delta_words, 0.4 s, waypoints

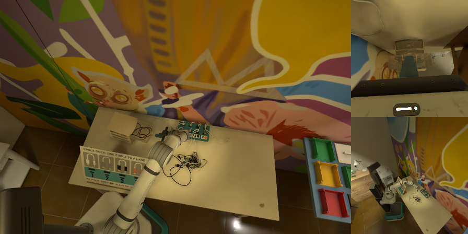R -49 1324 585, -77 59 23, -28 1 -96, 0. Base. Camera 2194, 5 87 49, 100 -6 0

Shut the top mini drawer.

R left 43 down 4 away 14 cw 1 tipleft 1 open 1 B500500500
